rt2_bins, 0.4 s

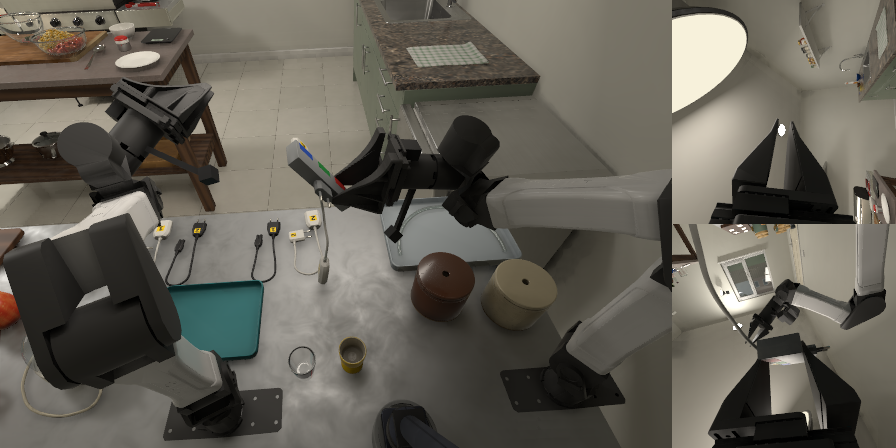R 304 80 285, -6 99 16, -100 -6 3, 44. L 428 281 401, 73 -56 40, 56 14 -82, 15. Camera -93 99 640, 67 -3 -74, -7 -100 -3

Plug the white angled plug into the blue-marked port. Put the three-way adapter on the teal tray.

0 148 182 82 83 148 119 141 140 211 132 136 123 188 204
